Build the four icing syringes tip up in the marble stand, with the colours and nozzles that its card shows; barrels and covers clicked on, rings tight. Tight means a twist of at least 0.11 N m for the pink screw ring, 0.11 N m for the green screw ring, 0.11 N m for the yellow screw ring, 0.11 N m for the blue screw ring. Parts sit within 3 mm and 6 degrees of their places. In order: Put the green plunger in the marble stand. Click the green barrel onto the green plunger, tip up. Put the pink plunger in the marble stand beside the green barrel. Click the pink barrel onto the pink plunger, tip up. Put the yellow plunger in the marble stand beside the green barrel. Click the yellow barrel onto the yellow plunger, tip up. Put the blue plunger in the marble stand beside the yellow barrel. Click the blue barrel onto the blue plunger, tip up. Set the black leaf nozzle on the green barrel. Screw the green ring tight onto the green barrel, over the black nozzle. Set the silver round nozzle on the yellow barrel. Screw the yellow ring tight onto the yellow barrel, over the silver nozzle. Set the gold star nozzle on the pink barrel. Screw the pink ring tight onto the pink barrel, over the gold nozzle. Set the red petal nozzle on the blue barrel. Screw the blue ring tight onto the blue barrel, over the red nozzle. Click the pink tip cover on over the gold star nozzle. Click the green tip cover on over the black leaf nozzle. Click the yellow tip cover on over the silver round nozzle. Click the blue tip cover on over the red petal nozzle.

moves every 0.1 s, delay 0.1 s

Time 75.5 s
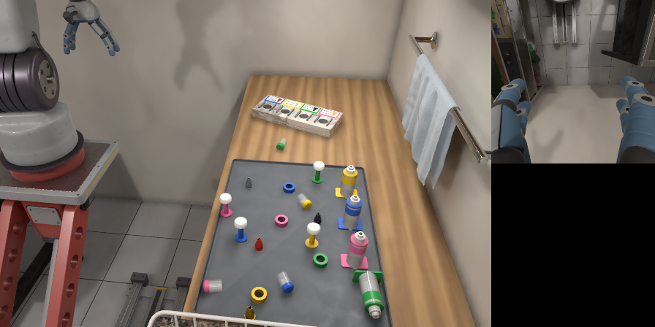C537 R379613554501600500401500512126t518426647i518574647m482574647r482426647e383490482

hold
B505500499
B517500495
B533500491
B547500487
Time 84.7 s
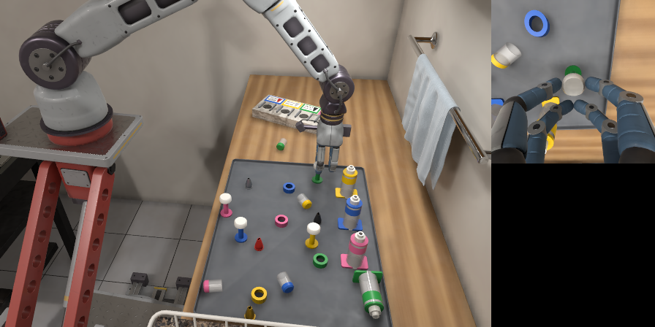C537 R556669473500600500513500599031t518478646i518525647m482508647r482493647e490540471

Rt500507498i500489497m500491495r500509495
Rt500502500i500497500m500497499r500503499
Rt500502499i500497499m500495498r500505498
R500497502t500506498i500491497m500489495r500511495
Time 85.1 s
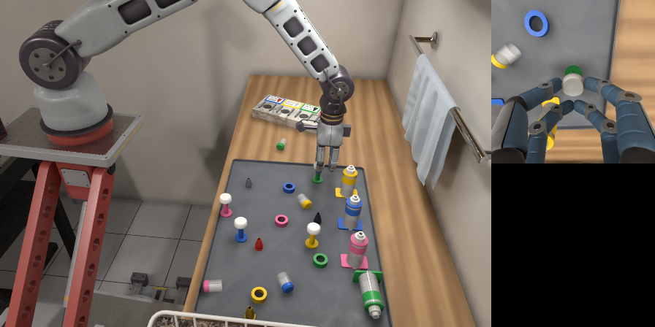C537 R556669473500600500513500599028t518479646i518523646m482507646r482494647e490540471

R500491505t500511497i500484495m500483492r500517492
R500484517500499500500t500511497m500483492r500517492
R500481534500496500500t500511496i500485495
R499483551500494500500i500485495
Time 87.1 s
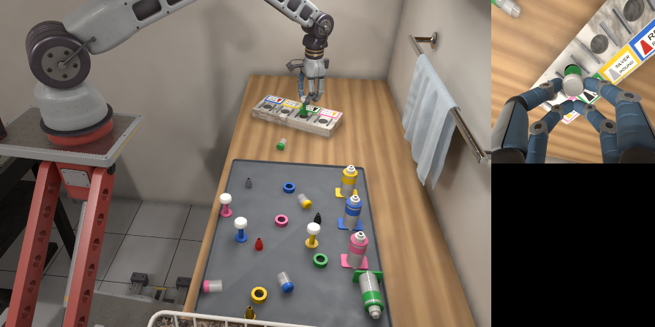C537 R554659554500600500473499596025t518480646i518521646m482505646r482495646e483550515

hold
hold
R500500499
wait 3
R501505500499500499500
R501511500
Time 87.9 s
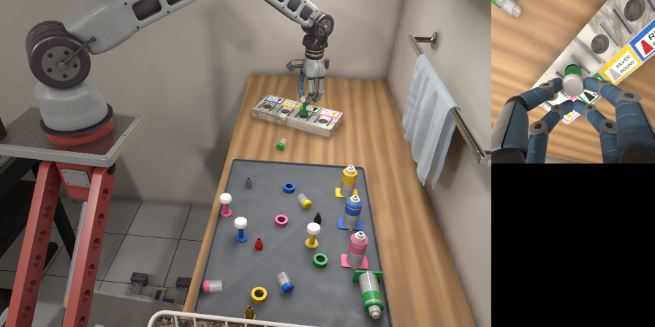C537 R555659554500600501473499596025t518480646i518521646m482505646r482495646e483549515

R500516500
R500517500500500499500
R500515500
R499512500
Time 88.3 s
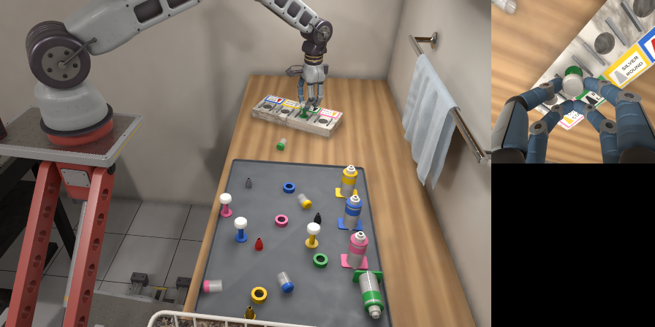C537 R555664554501600500473501596025t518480646i518521646m482505646r482495646e483553516

R500507500
hold
hold
Rt500508498i500488497m500487494r500513494
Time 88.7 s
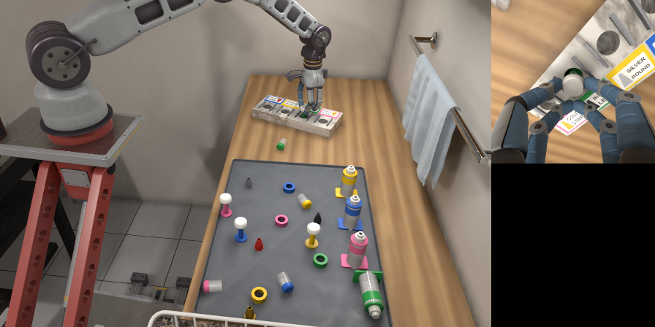C537 R555667554501600500473501596025t518480646i518521646m482506646r482495646e484555516

Rt500503499i500496499m500496498r500505498
Rt500499500i500501500m500501500r500499500
hold
Rt500499500r500499500
Ri500501500m500501500
Rt500497500i500503500m500503500r500498500
Rt500492500i500507500m500508500r500492500
R500496500t500490500i500510500m500514500r500485500
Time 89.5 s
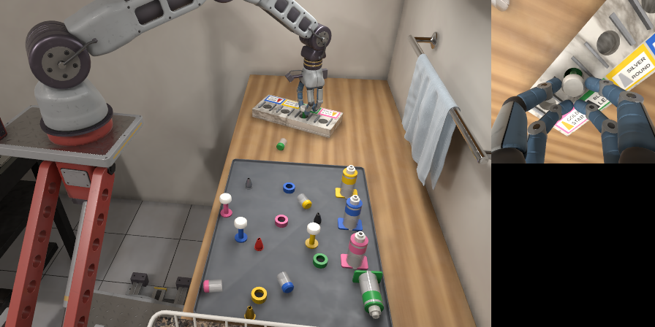C537 R555668554502600500473501596033t518476646i518525646m482509647r482492647e484555516

R500489500t500489500i500511500m500520500r500480500
R500475498501500499500t500492500i500509500m500519500r500481500
R500459495501501497500i500505500
R501449484502507497500t500499500i500501500
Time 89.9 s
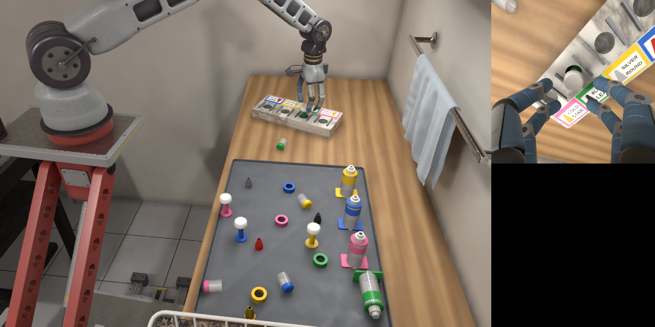C537 R555661553503600500473500596056t518464646i518536646m482529647r482471647e483551516

R501451469502517499500t500501500i500499500
R502464453501528502500t500502500i500498500
R502480446501535504500t500503500i500497500
R503495443500539505500i500497500
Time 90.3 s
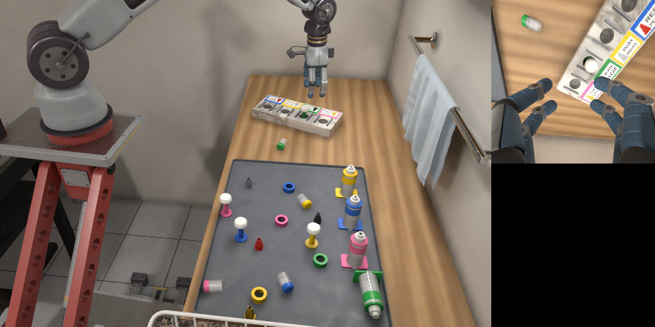C537 R555643539504600502502498600055t518465646i518536646m482533647r482467647e479534507

R503501443500540505500
R504503446500540505500
R503503448500540505500i500499500
R503504451499540505500
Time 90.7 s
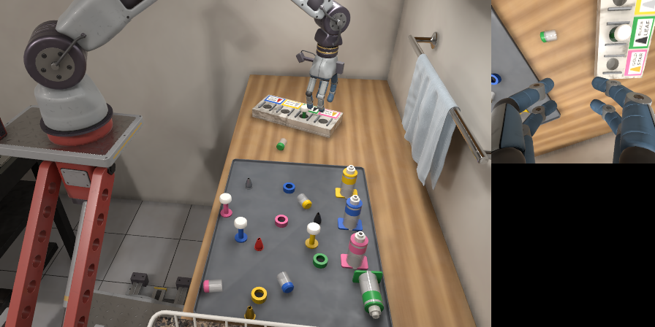C537 R557643516498600502557500582051t518466646i518534646m482533647r482467647e481530494

R502504452499540504500
R502504453499541504500
R502503454499541504500
R502504455499540504500
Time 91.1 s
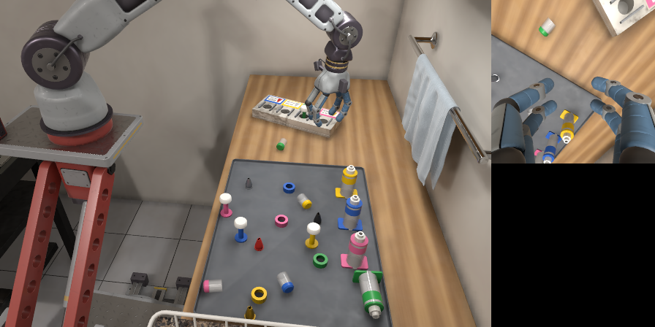C537 R557644496493600504593505537051t518467646i518533646m482533647r482467647e484530483

R502503456499540504500
R502503456499540504500
R502503456498540504500
R502503456498540504500
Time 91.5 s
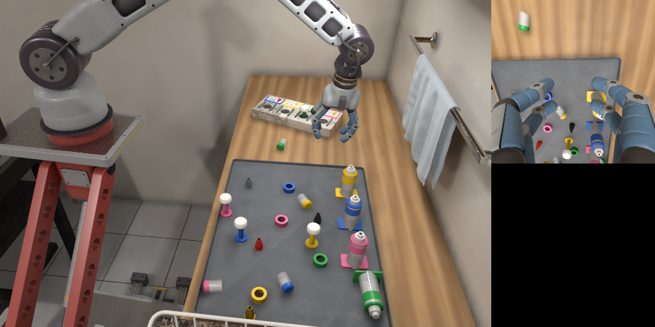C537 R558646477491599507597510480051t518467646i518533646m482533647r482467647e486532472

R502503457498540504500
R502504457499540503500
R502504457499540503500
R502503456499541504500
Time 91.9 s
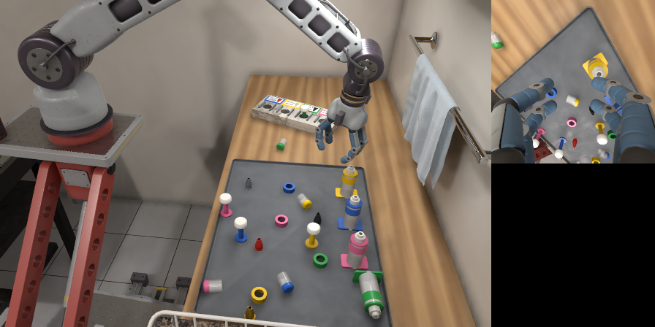C537 R559647459491599511569514429051t518467646i518533646m482533647r482467647e487534461

R502503456499541504500
R501503455499540504500
R502503455499540504500
R502503455499540504500
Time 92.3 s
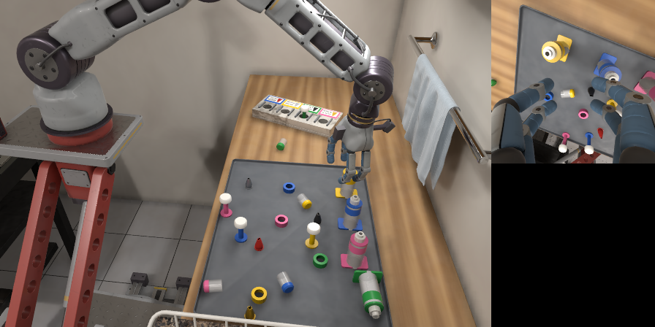C537 R560648441492599514518516403051t518467646i518533646m482533647r482467647e487537450

R502504454499540504500
R501504453499540504500
R501504452500541503500
R501504450500541503500
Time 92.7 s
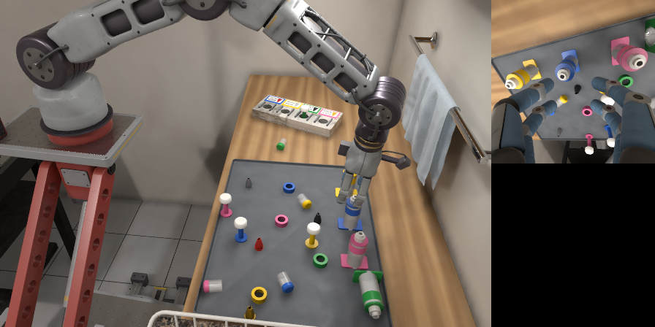C537 R561650422496598517460514409051t518467646i518533646m482533647r482467647e486541438

R502503448500540502500
R502504447501540502500
R501504445501540502500
R501509442501540501500
